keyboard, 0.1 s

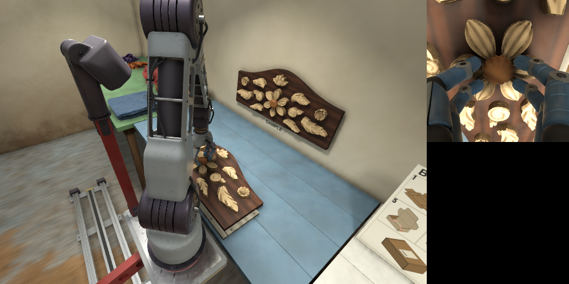R -43 608 682, 0 100 0, -79 0 -61, 43, tips 18 -29 146, 18 29 147, -18 29 147, -18 -29 146. Base. Camera 669, 1 60 80, 100 -1 0

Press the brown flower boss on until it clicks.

> d2 r10 s1 z5 thumb 0 -4 0 index 0 4 0 middle 0 4 0 ring 0 -4 0
